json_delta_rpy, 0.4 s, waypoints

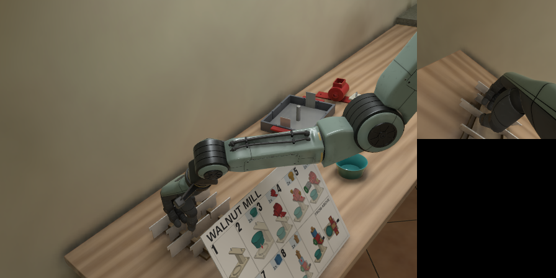R 590 407 930, -7 0 -100, 100 -7 -7, 19, tips 16 36 148, 27 75 150, 5 73 150, -13 49 80. Base. Camera -20 924 1692, 58 -61 -54, -76 -64 -9

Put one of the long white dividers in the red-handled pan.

{"arm": {"position": {"x": -1.0, "y": 4.2, "z": -37.9}, "rotation": {"roll": 0.4, "pitch": 0.1, "yaw": 0.3}, "thumb": {"thumb_x": -0.1, "thumb_y": 0.0, "thumb_z": 0.0}, "index": {"index_x": -0.2, "index_y": 0.4, "index_z": 0.0}, "middle": {"middle_x": 0.0, "middle_y": -0.2, "middle_z": -0.1}, "ring": {"ring_x": 0.0, "ring_y": 0.1, "ring_z": 0.0}}, "base": {"forward": 0.1, "left": 0.0, "turn_left": 0.0}}
